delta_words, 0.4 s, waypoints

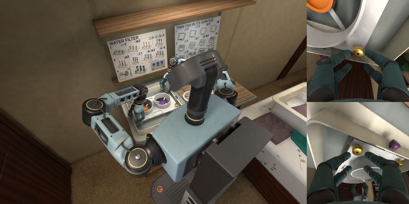R 51 738 842, -31 88 -37, 76 0 -64, 30, tips 18 -23 131, 19 23 131, -19 22 131, -19 -22 131. L -158 752 581, -24 95 -20, 64 0 -77, 29, tips 19 23 131, 19 -23 131, -19 -22 131, -19 22 131. Base. Camera 828, -4 72 70, 100 6 0

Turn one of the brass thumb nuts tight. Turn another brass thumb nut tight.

R right 10 up 3 near 4 tipaway 2 ccw 50 tipright 1 open 1t500500500i500500500m500501500r500500500 L right 14 up 1 near 7 tipaway 3 ccw 58 tipright 1t500500500i500500500m500499500r500501500 B500500500
